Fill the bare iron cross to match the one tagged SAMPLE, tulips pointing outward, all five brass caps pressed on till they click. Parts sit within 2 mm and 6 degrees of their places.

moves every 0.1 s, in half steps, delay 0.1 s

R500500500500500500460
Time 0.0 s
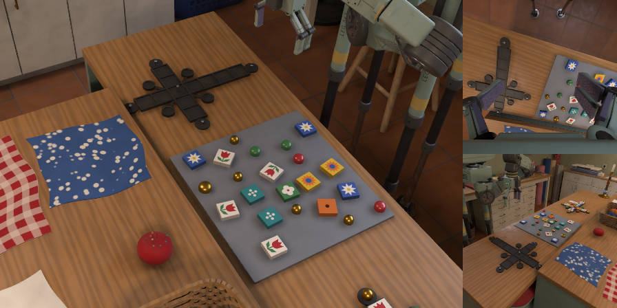C546 R536707548500600500572500431120e608675501

R505504487500490500460
R510508469500476500460
R516514447500460500460
R521518431500446500460
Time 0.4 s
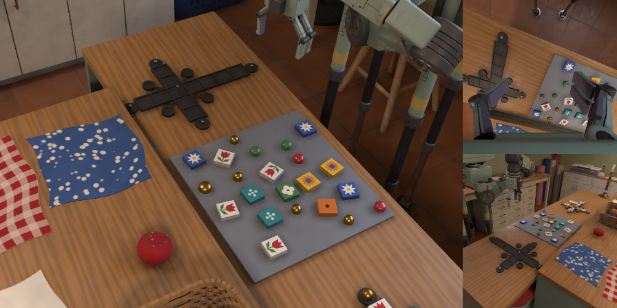C546 R538709544500600500580500440105e611675501

R524520423500438500460e570504517
R524520423500438500460e566500521
R524522423499440499465e560500521
R523522422497440500500e552500520
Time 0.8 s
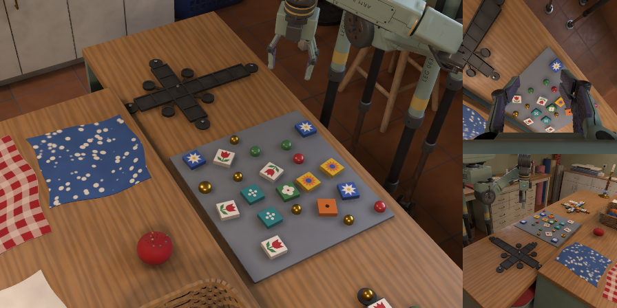C546 R543713527500600501598500481069e625677504

R526524419497436500500e547498522
R526524422500438500500e542496521
R524524420500438500500
R523524422499438501500
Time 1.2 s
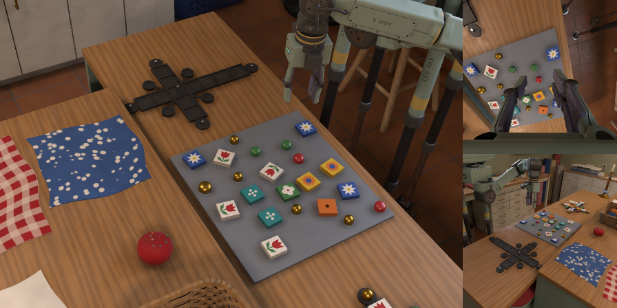C546 R548718510500600501596500528048e635677508

R523526422497438500500
R524528420499438499500e514526495
R524528420499438499500e510530490
R523530422499438501500
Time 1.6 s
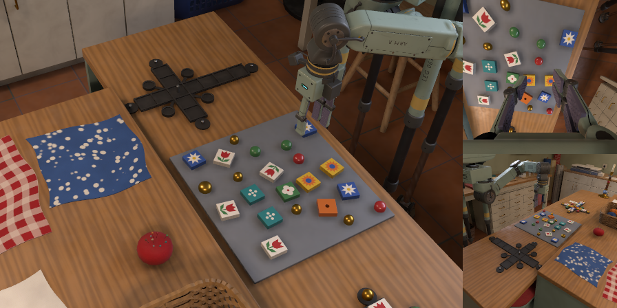C546 R553724493500600501573499568048e640678510

R524530423497438500500
R524534420497438500500
R523538422500440500500
R523542424500442500500
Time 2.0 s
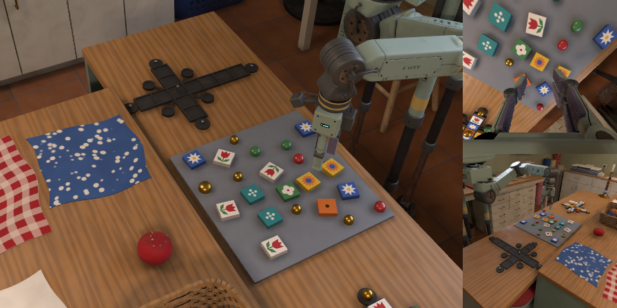C546 R559731475500600500534499594048e642681510

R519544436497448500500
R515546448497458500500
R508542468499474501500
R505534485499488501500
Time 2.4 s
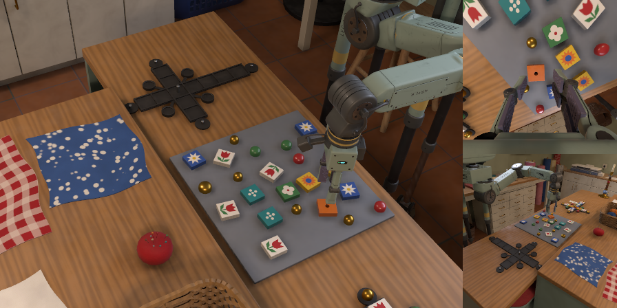C546 R563741463500600501499499600048e641683508

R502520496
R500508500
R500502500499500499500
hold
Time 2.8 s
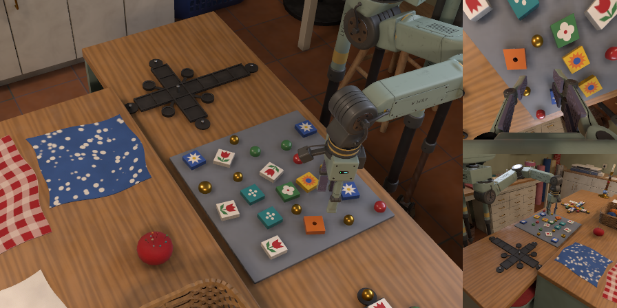C546 R563745461500600500496500600048e641686507

hold
R489498485500498500500
R480496467
R472498455500496500500
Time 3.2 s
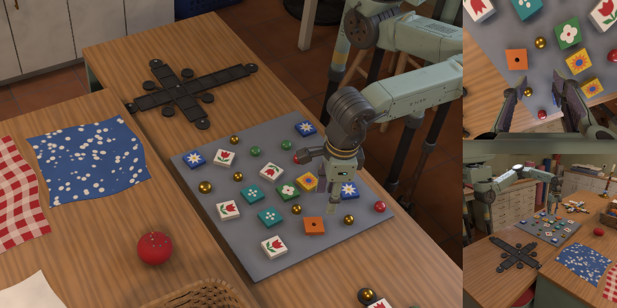C546 R562745459500600500495500600048e640685507

R471500454500494500500
R476502462
R484504474
R493504487
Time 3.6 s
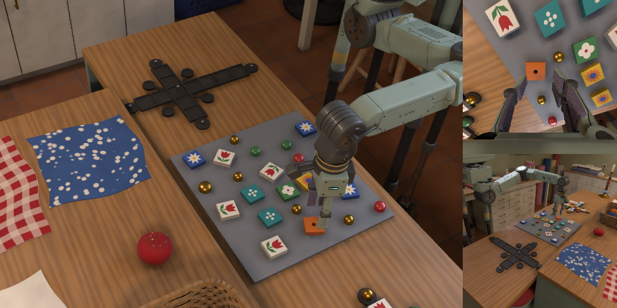C546 R557745450500600500492500600048e631687502

hold
hold
R500500500500498500500
hold
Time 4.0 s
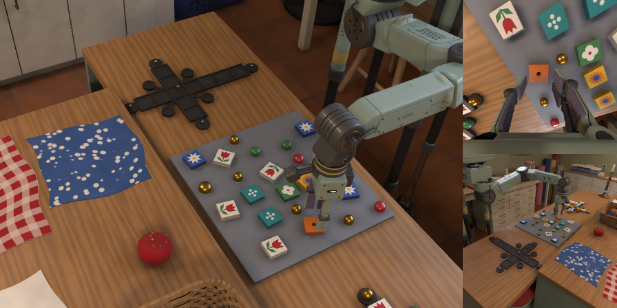C546 R556745449500600500492500600048e630688501

hold
R497500497
R496504496
R497518497
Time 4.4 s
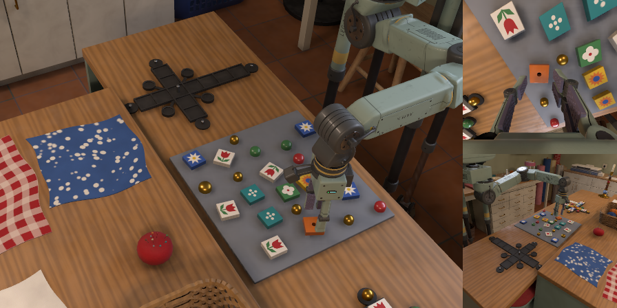C546 R556745449500600500491500600048e629688501

R499528499
R500526500
R500516500
R500508500
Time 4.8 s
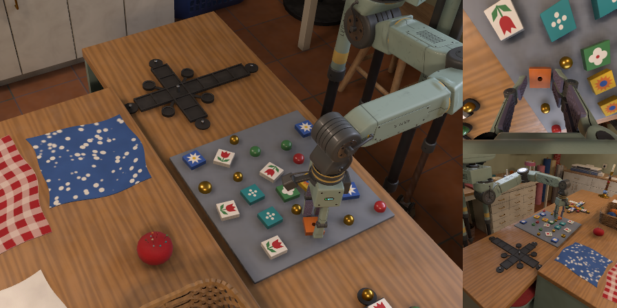C546 R555750449500600500491500600048e629690500

R500504500
hold
R500500500499500501460
R500500500499500501460
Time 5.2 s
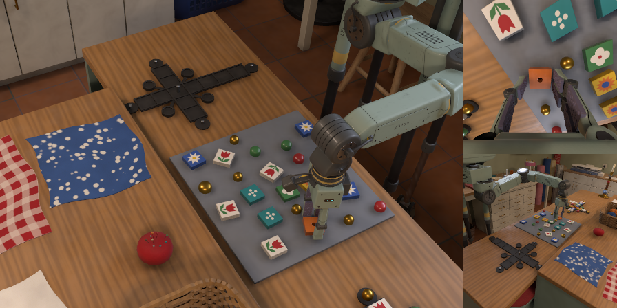C546 R555751448500600500491500600048e630690500

R500500500500500500460
R500500500500500500460
hold
hold
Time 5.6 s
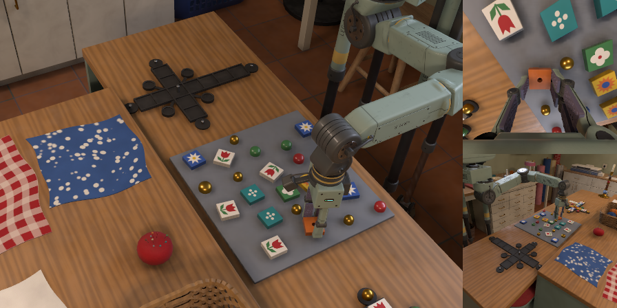C546 R555751449500600500491500600040e630690500

hold
hold
R499478501
R494456508500498500500
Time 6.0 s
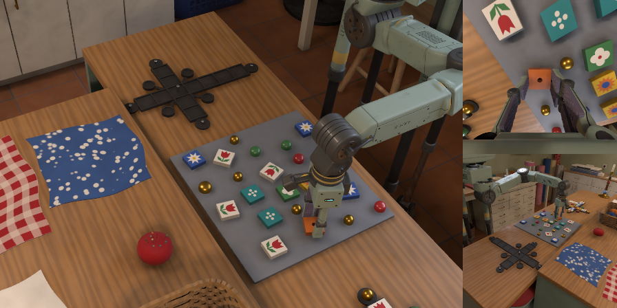C546 R555751449500600500491500600039e630690500

R473452536500496500500
R452468566501492499500
R437478585501490499500e482488498
R433488589500490500500e478504491
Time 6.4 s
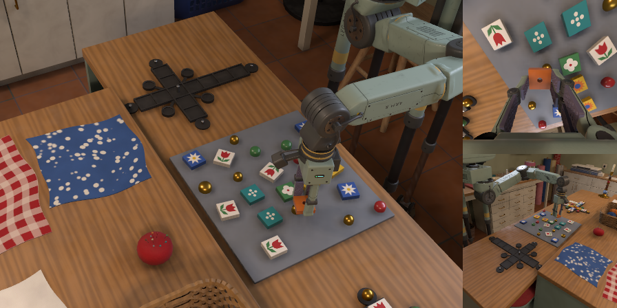C546 R548742458500600500487501599039e628685501

R433494589501488501500e472500490
R433496589501488501500e466490493
R434498591501490501500e458502487
R431500594500490500500e451512483
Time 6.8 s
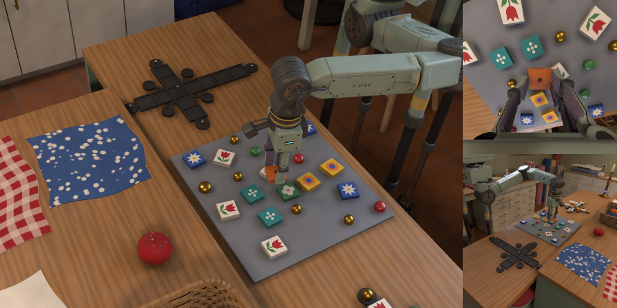C546 R534741478500600499479501598039e622684500

R431500591501488499500e444508484
R433500589503488500500e439494491
R433500589501490501500e436488496
R433500592501490501500e427512489
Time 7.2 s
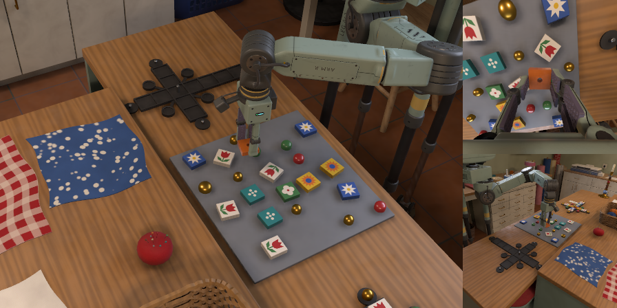C546 R519741498500600500470500595039e611684497

R430500592500488500500e423514490
R433502589500488500500
R433500592501490501500
R433498589501490501500e413504509
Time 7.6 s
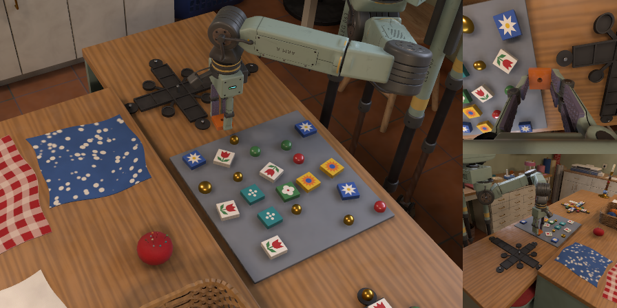C546 R502741520500600500462500592039e589684496

R431500591501488501500e405520509
R431502591500488500500e405512518
R436500587500490500500
R437500585500490503500
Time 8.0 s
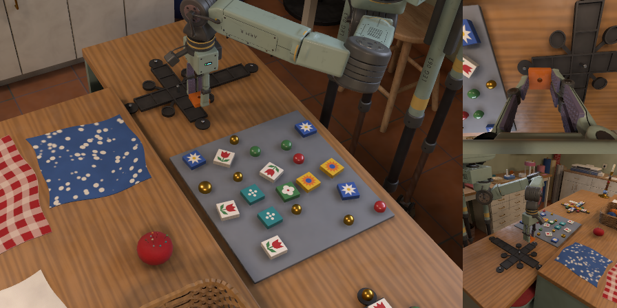C546 R489741537501600500455500589039e573686499

R445500573500492503500
R457502559500494500500
R470506541500494500500
R482510525
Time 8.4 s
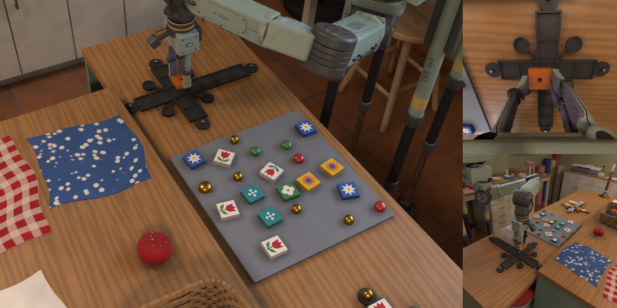C546 R478741552501600500450501586039e557684506

R491506511
R497502503501500501500
hold
hold
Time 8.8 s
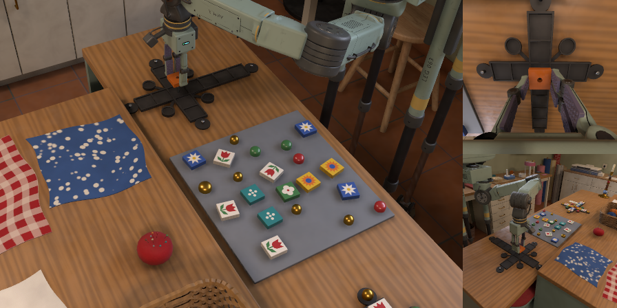C546 R477742554500600500449500586039e554684508

R501512501
R501524501
R501526501
R500522500
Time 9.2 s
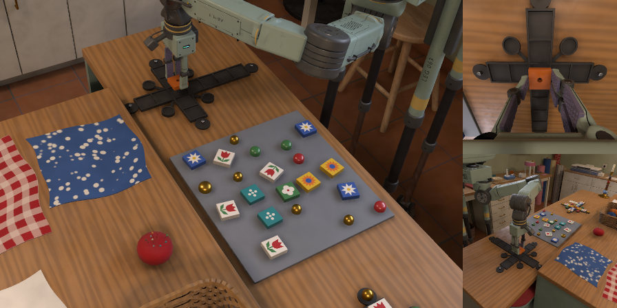C546 R477746554500600500449500586039e554685507

R500520500501500501500
R500518500
R501516499
R500514500
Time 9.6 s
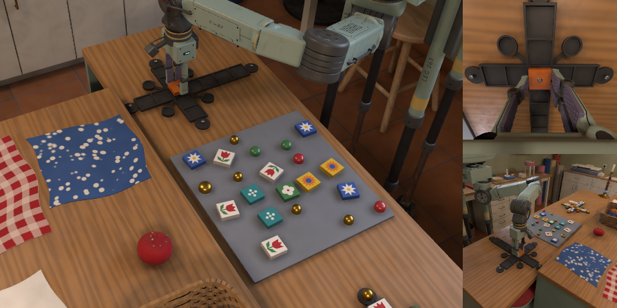C546 R477750554499600501449499586039e554688507

R500508500
R500504500500500500510
R500502500500500500509
hold
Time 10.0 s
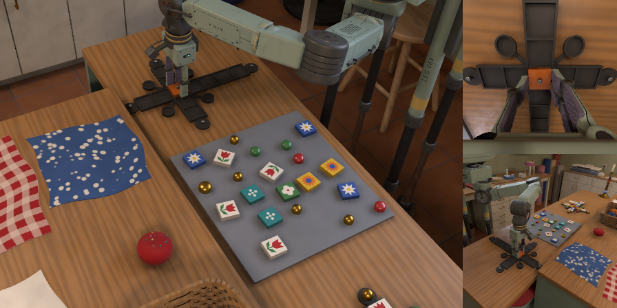C546 R477752554499600500449499586042e554688506

hold
hold
hold
R505480493500504500482
R511462482500510500500
